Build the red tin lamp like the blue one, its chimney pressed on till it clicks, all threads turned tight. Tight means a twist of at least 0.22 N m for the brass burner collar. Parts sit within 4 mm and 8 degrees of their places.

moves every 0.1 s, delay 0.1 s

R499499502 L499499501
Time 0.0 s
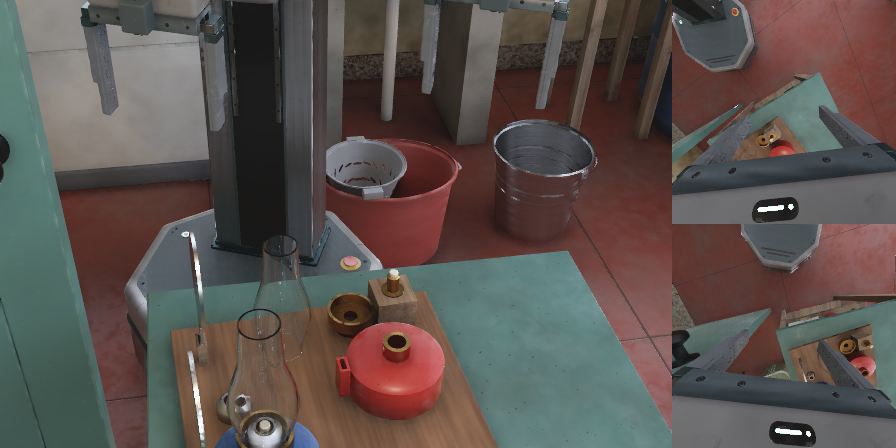C537 R452639487500600500597500475128e376584524 L550634493500600500597500475128e611581550

R497499508 L496497497500497500500
R494499517 L491494491500491500489
R490499531 L483497481500482500500
R486499544 L474504471500471500463
R483499553 L468515463500462500500
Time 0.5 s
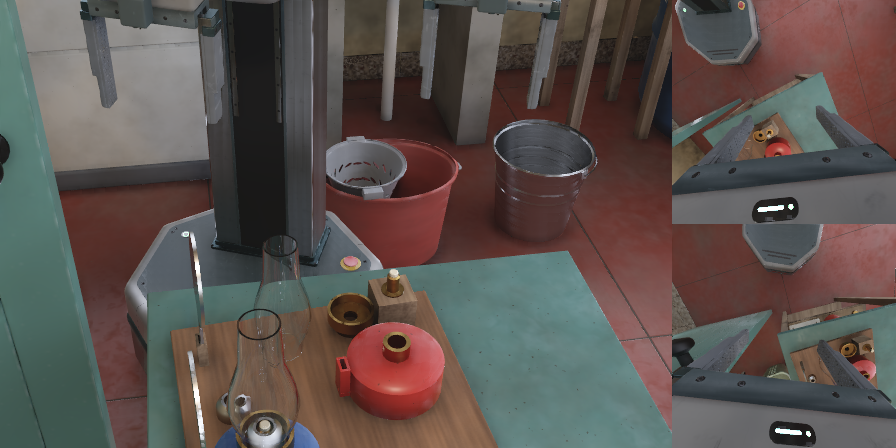C537 R450639493500600500597500475128e373584525 L547633489500600500599500487103e609578547

R482499557 L465523459499457500460e469487459
R484499552 L466530459499455500500e468491459
R487499543 L467535461499454500487
R491499530 L469539463499454500500
L471543465499454500500e469510462
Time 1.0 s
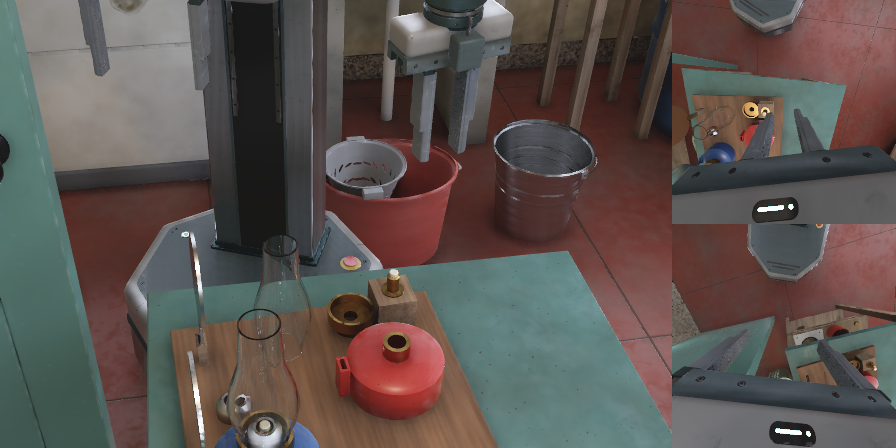C537 R444639513500600499597500475128e363584529 L534644473500600501589499545038e597572532

L474546469499454500500e472516465
L477550473499455500500e473517468
L482548479498458500500e477515474
L487545486498463500500
L492537492499471500500
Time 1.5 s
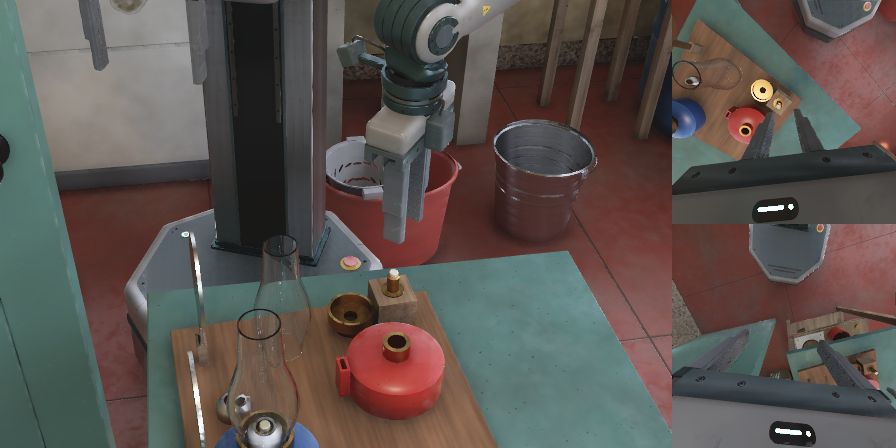C537 R444639515500600500597500475128e361584529 L524665460501600501542499591038e584577517

L496529496499481500500
L498519499499489500500
hold
hold
hold
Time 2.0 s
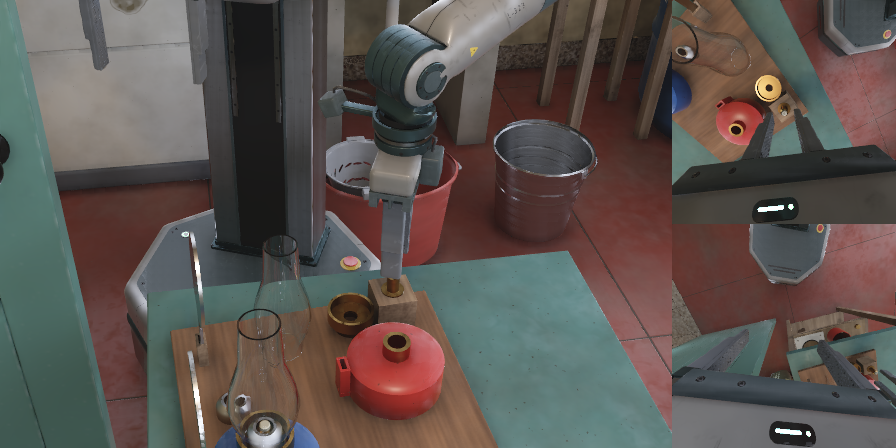C537 R444639515500600500597500475128e361584529 L523673459501600500525500597038e583580515

hold
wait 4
R499499503 L499498502
R498498503 L499497502
hold
hold
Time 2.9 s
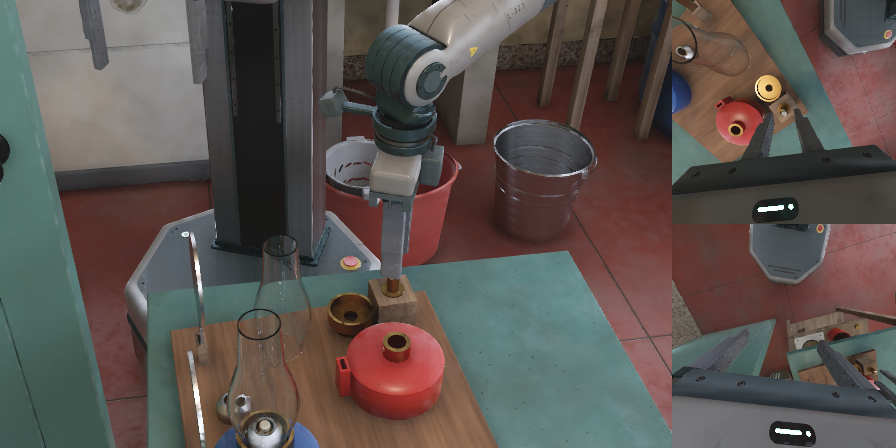C537 R444639515500600500597500475128e361584529 L523673459500600500525500597038e583580515

hold
L499500502
L499505502
L500511502
L500518502
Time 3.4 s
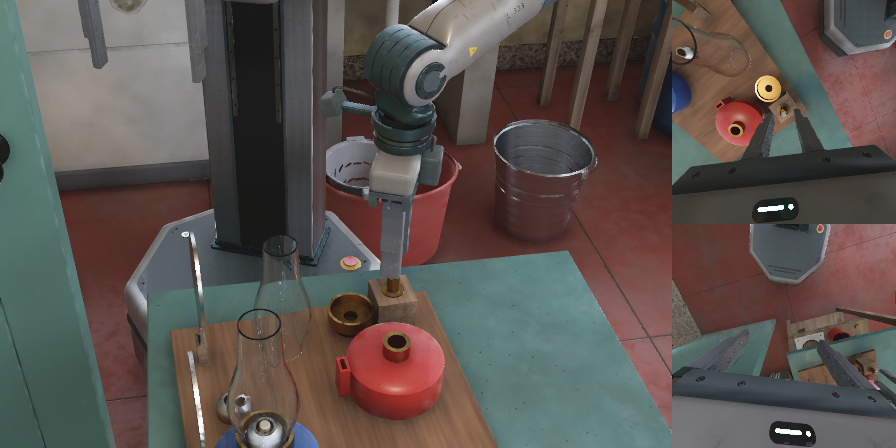C537 R443639516500600500597500475128e361584530 L523673459501600500525500597038e583580515

L500521501e499520495
L499521501
L500518501
L499511501500500501500
hold
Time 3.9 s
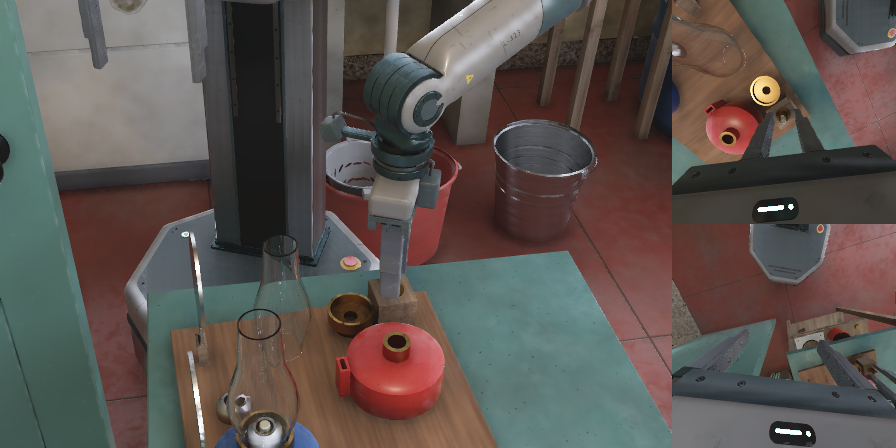C537 R443639515500600500597500475128e361584530 L523682459501600500525500597038e583586514

hold
hold
hold
L500498501500500500470
hold
hold
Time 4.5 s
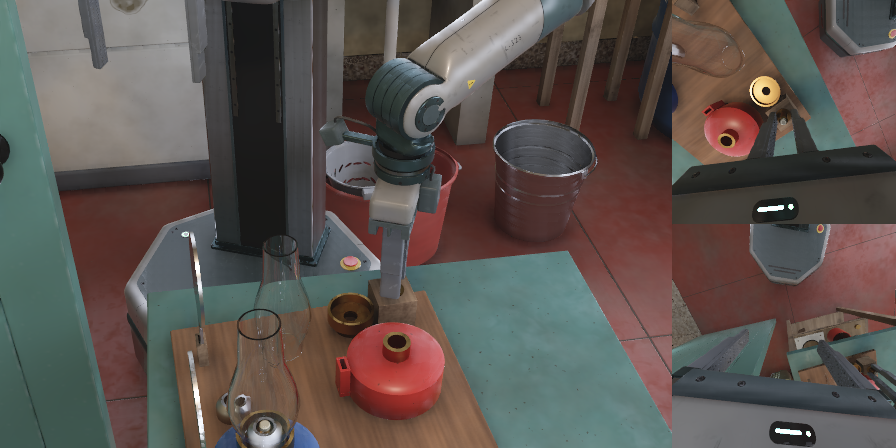C537 R443639516500600500597500475128e361584530 L523683459500600500525500597015e583587514

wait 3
L499488501
L499478501
L499467501
L499462500
L499456491500498499500
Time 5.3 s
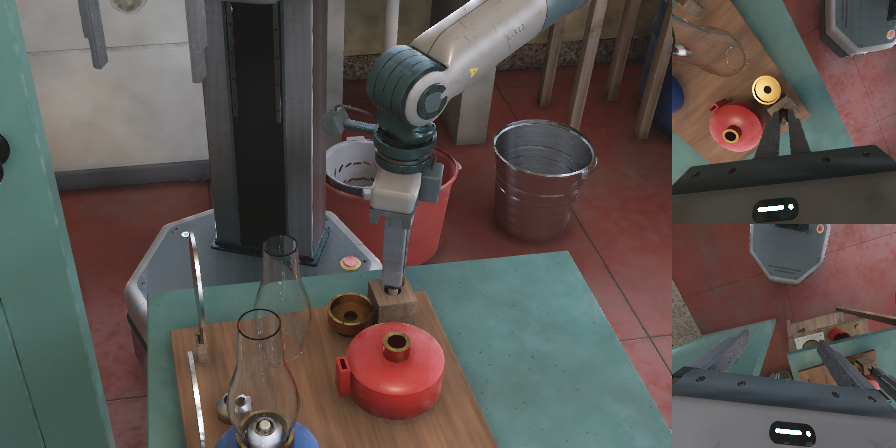C537 R443639516500600500597500475128e361584530 L523676459500600500525500597015e584584515

L499453477500497499500e486482493
L498457458500494500500e473481484
L498466444500493500500
L498480440500492500500
L498492445499492499500
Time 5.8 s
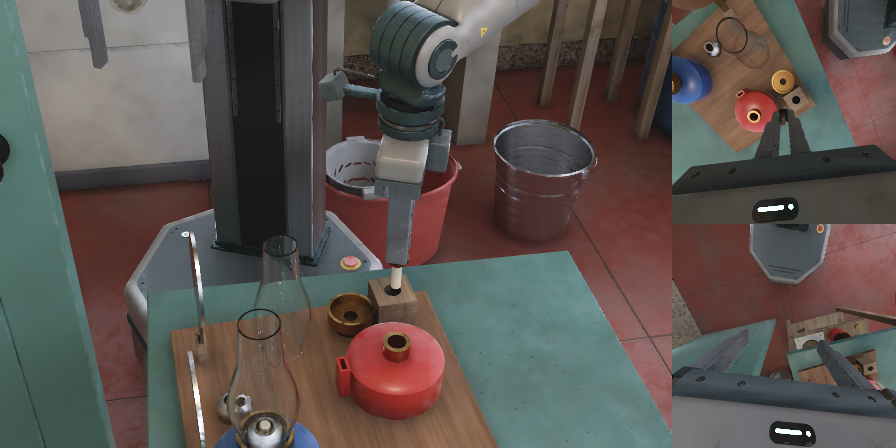C537 R443639516500600500597500475128e361584530 L523661448499600501520499598015e578579512

L498503459
R500499502 L499509474498496499500
L499509487
L500505496499499500500
hold
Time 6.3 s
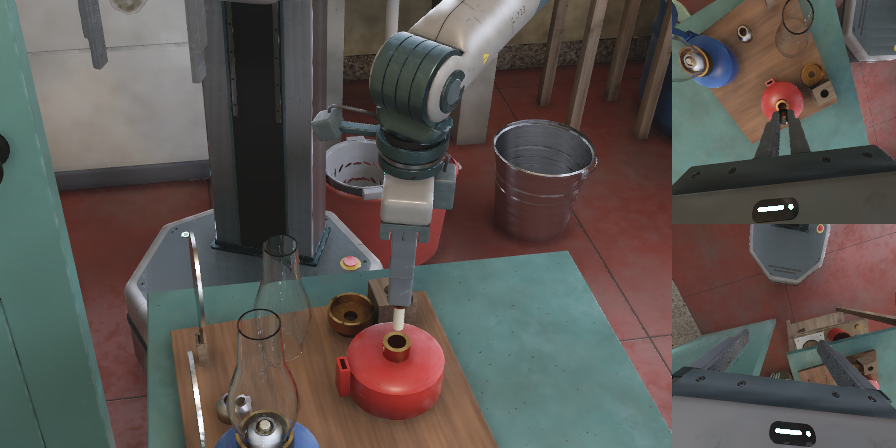C537 R443639516500600500597500475128e361583529 L522662431500600500512500599015e566581504

hold
hold
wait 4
L500508500
L500518500
L500528500
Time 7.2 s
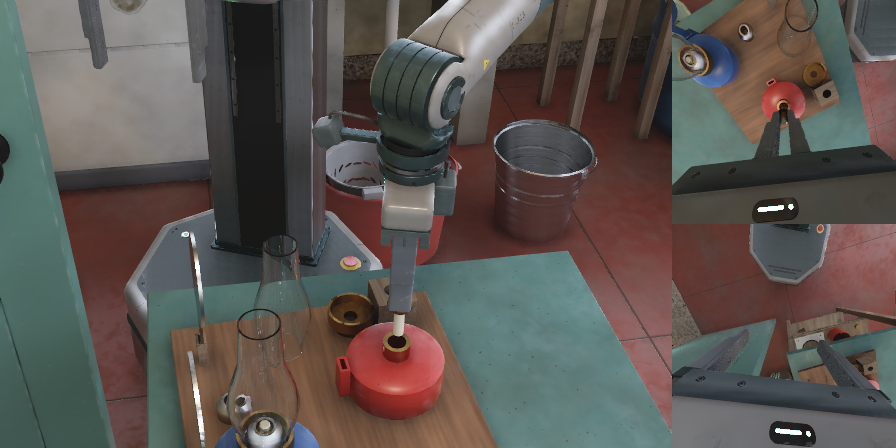C537 R443639516500600500597500475128e361584530 L522663431500600500512500599015e566581504

L499532500e495516495
L499530501e494515494
L499526502e494511495
L500516502e496508497
L499508502e496506497
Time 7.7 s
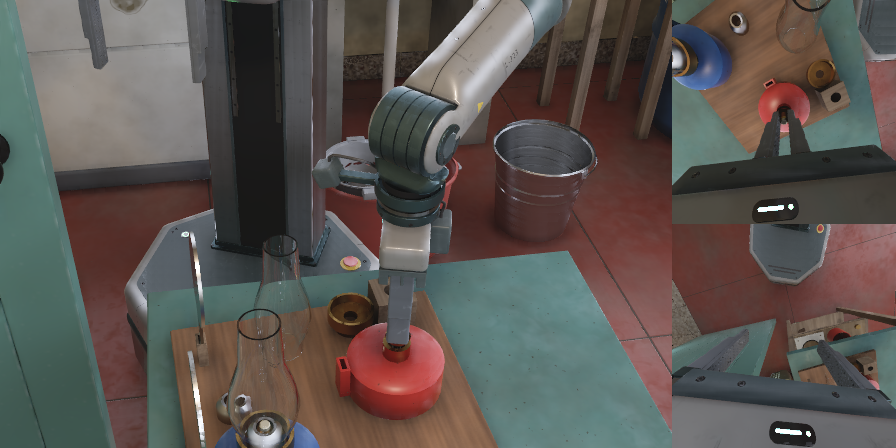C537 R443639516500600500597500475128e361583529 L522675431500600500512500599015e565587502

hold
hold
L500499501500500500517
hold
hold
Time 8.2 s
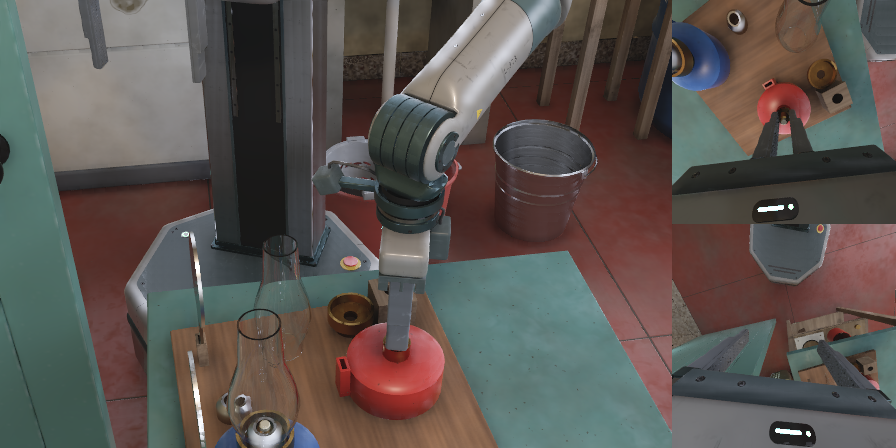C537 R443639516500600500597500475128e361584529 L522677431500600500512500599032e565588502

hold
L499497502
L499487502
L498476503
L495467508
L491466518500500500529
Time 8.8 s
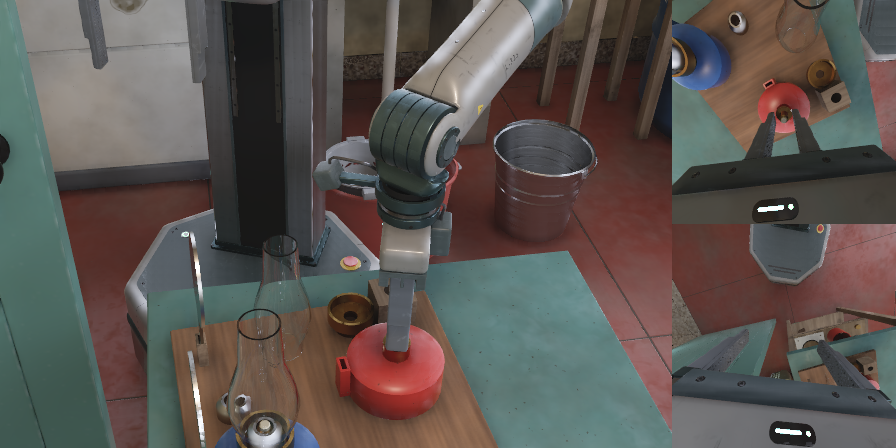C537 R443639515500600500597500475128e361584530 L522673431500600500512500599032e566585503

L482475534
L475490549500500500527e515487511
L471512555
L473530553
L479542541
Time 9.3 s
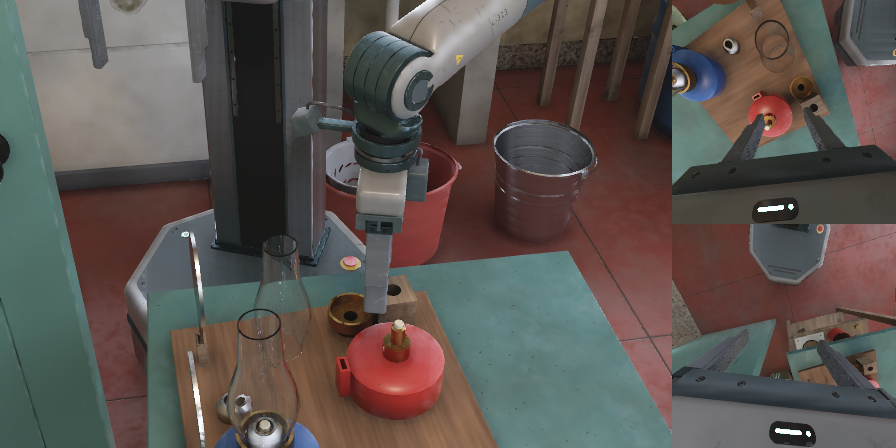C537 R443639516500600500597500475128e361584529 L514668446500600499512501599073e572581507

L486545527
L492538515
L495529508e495512495
L498516504
hold
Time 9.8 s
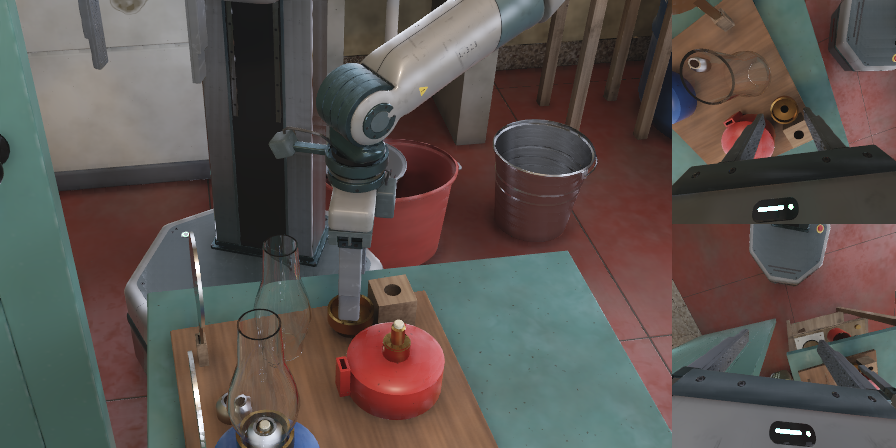C537 R443639515500600500597500475128e361584529 L510683455500600500512500599073e572587506

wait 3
L499499501
hold
hold
L499507501
L499516501
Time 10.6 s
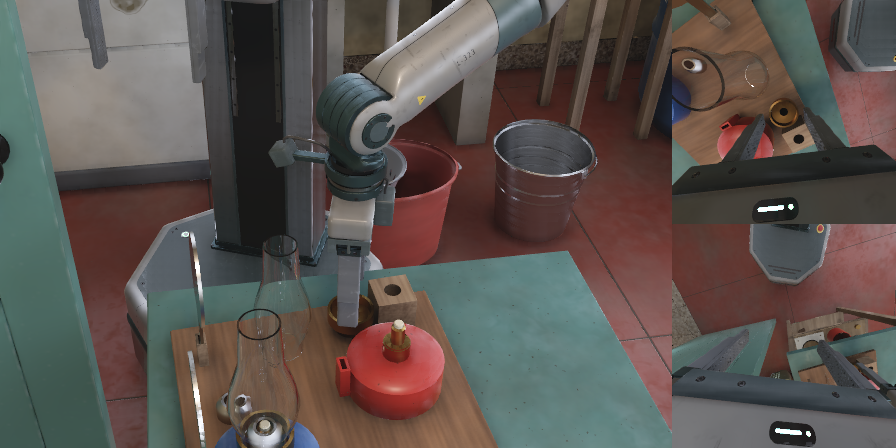C537 R443639516500600500597500475128e361584529 L510685455500600500512500599073e572587506

L500522501
L500521501
L500514501
hold
hold
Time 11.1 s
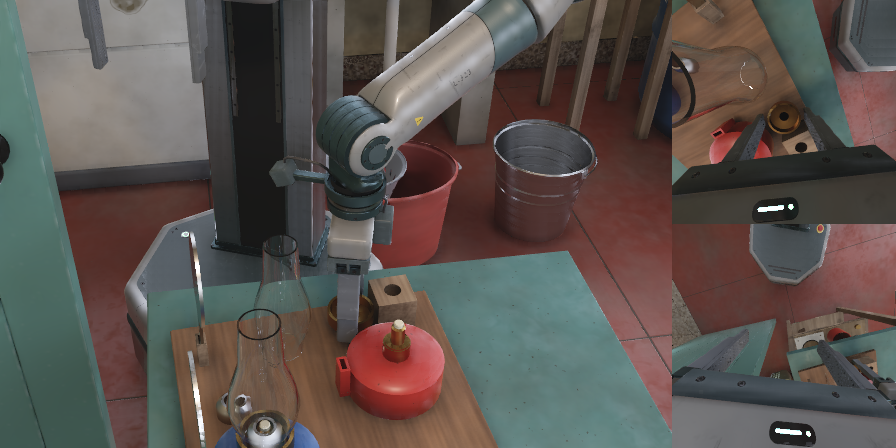C537 R443639515500600500597500475128e361584529 L510693455500600500512500599073e571591505

hold
L499499501500500500460
L499499501500500500460
L499499501500500500460
L499499501500500500490
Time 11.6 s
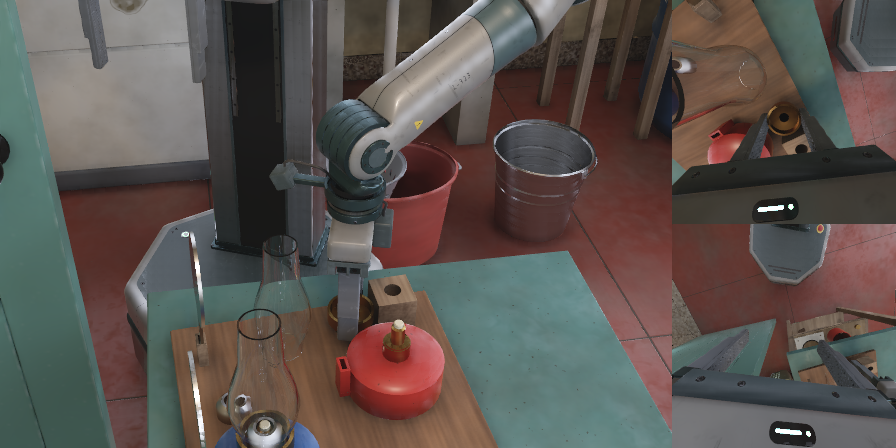C537 R443639516500600500597500475128e361584529 L510693455500600500512500599057e570591505

L500499501500500500490
L500499501500500500490
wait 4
L499489501500497499500
L500477501500494499500
L500459498499489500500e502480504
L503447494500484500500e502475505
L509441483500480500500e499474504
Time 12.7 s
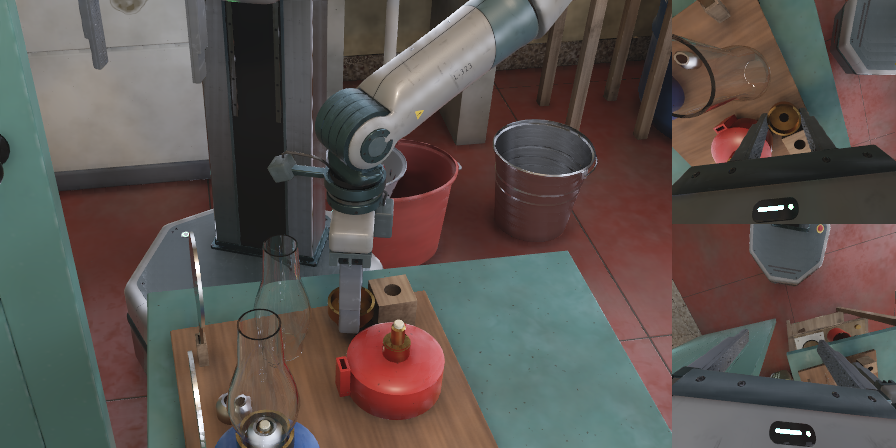C537 R443639515500600500597500475128e361584529 L510686454500600500505500600057e572586506

L515442472500478500500
L520449462500477500500
L523458456500478500500
L523471457500480500500
L521483461499483499500
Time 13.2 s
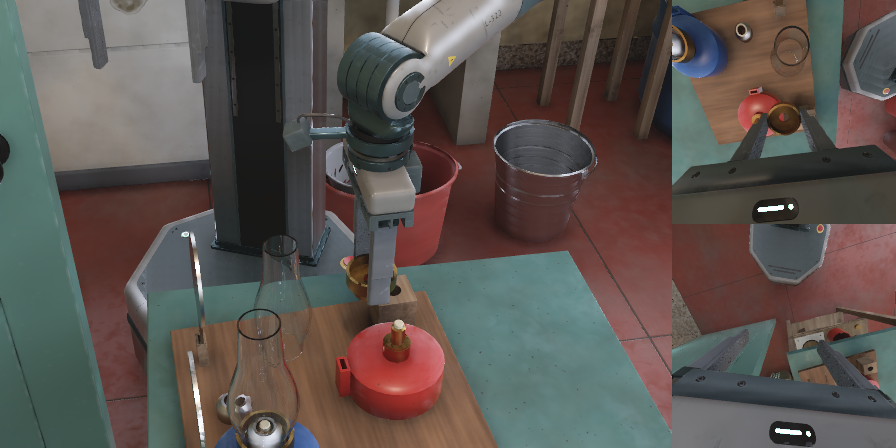C537 R443639516500600500597500475128e361584529 L516666443500600500477499597057e570580507

L515496472499488499500
L510504482499493499500
L505505491
hold
L500500500499499500500
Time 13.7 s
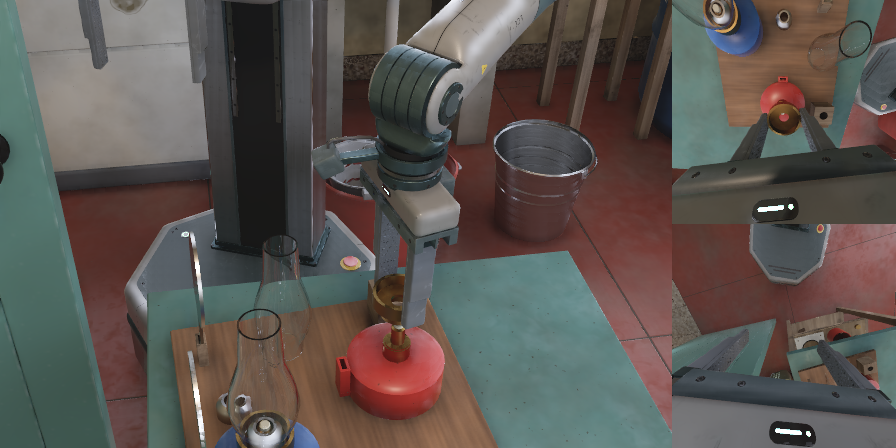C537 R443639515500600500597500475128e361584529 L522664431500600500462500592057e566581504

hold
hold
hold
hold
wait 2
L499506501
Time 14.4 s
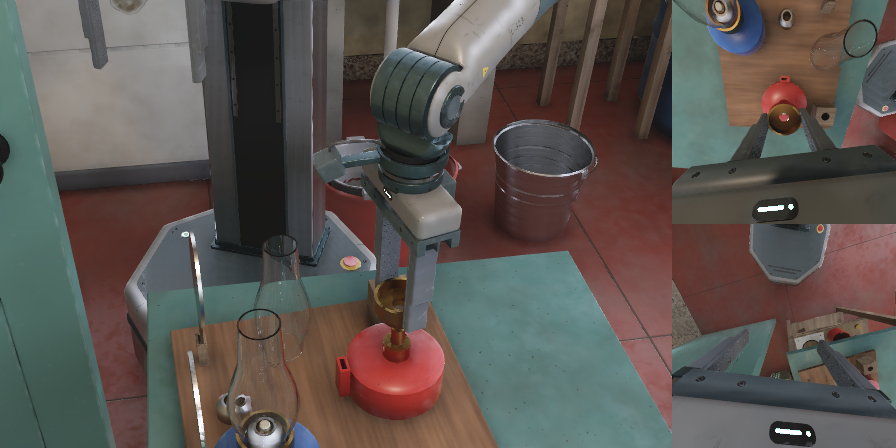C537 R443639516500600500597500475128e361584530 L522665431500600500461500592057e566582504

L499514501e494507495
L499522501e494510495
L499524501
L500523502
L500520502
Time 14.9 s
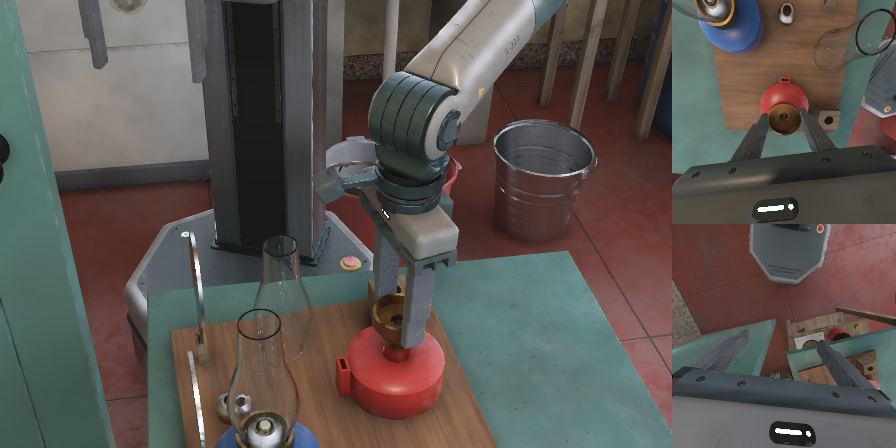C537 R443639515500600500597500475128e361584529 L522672431500600500461500592057e565584503

L500513502
hold
L499501501
hold
hold
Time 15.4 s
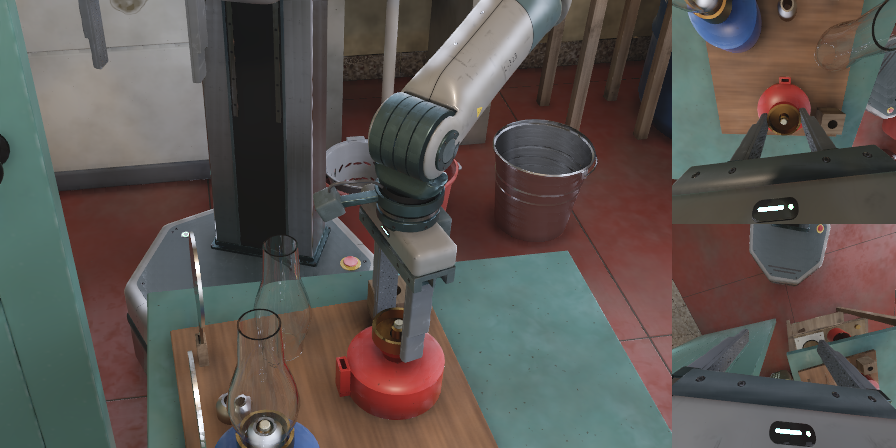C537 R443639516500600500597500475128e361584529 L522676431500600500461500592057e565587502

hold
L499500501500511500500
L500501501500524500500
L500502501499544500500e498505498
L500502501499559500500
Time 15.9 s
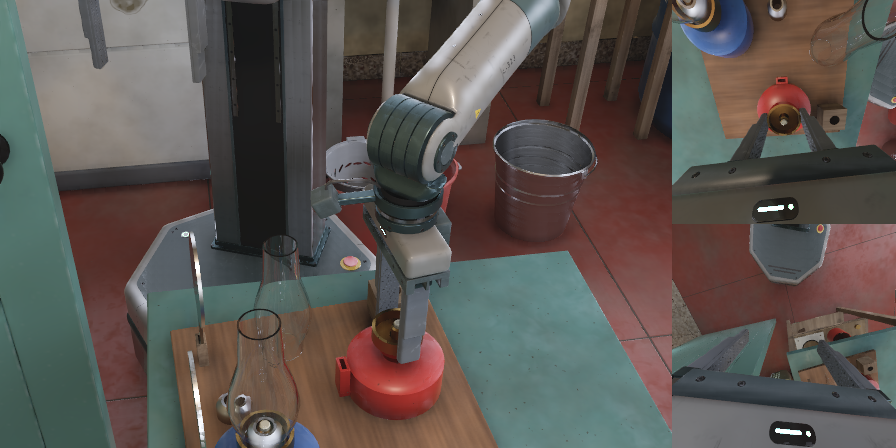C537 R443639516500600500597500475128e361584529 L522677431500600500475500597057e565587502

L500502501500569500500
L500502501500574500500
L500502501500576500500e500509499
L500502501500576500500
L500502501500576500500e498506498
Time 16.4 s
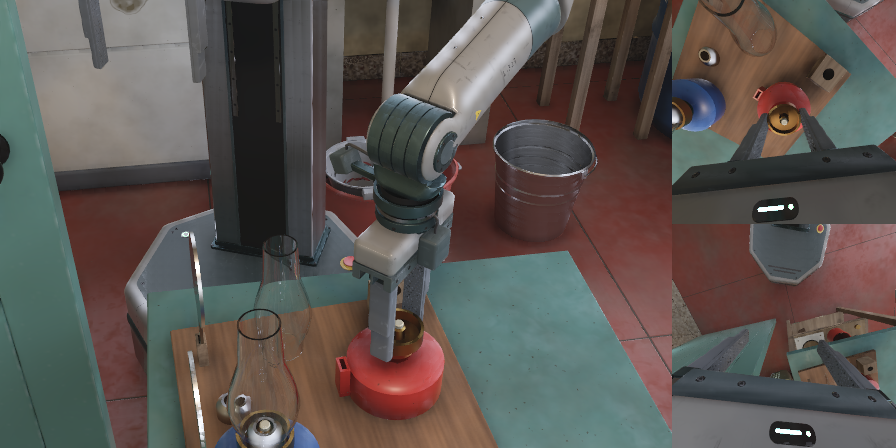C537 R443639516500600500597500475128e361584529 L522677431500600500565500576057e565590502

L500502501500576500500
L499502501500577500500
L499502501500577500500e498507498
L499502501500577500500
L499501501500576500500
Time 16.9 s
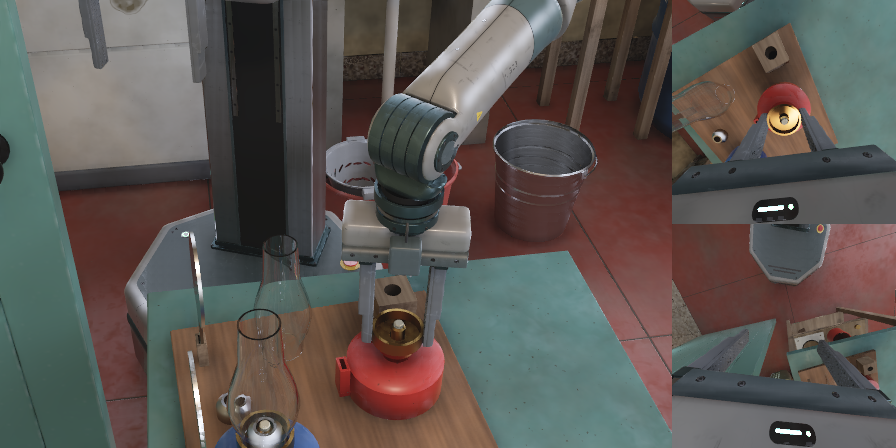C537 R443639516500600500597500475128e361584529 L522677431500600500598500481057e566592503

L499501501500576500500e497508497
L499501501500576500500
L499501501500577500500e496505497
L499501501500577500500
L499501501500577499500
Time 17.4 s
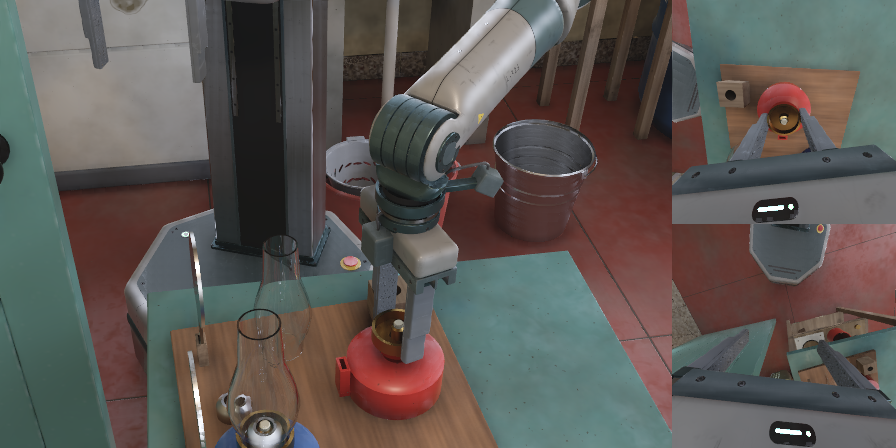C537 R443639516500600500597500475128e361584529 L522677431500600500531500405057e567594503

L499501501500576499500e497504499
L499501502500576499500
L499501502500576499500
L499501502500577500500e498505499
L499501502500577500500
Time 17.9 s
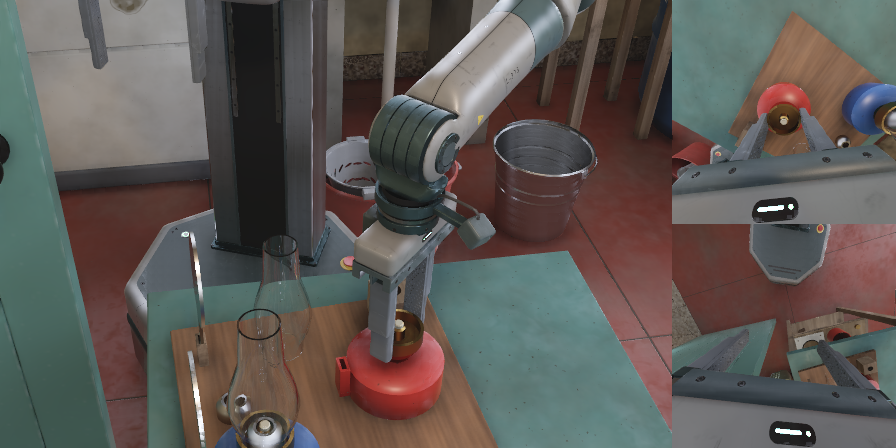C537 R443639516500600500597500475128e361584530 L522677431500600500425500434057e567595503

L499501502500577500500
L499501502500575500500e496505497
L499501502500564500500
L499501502500548500515
L499501502500520500500
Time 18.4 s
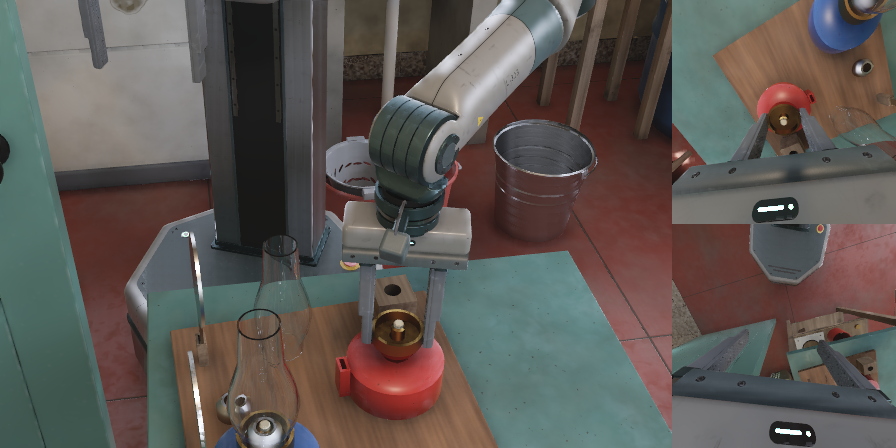C537 R443639516500600500597500475128e361583529 L522677431500600500403500522068e567596503

L499500501500491500500
L500497501499462500500e496497497
L500496501499442500500
L499495502500431500500
L499496502500426500500e495497497
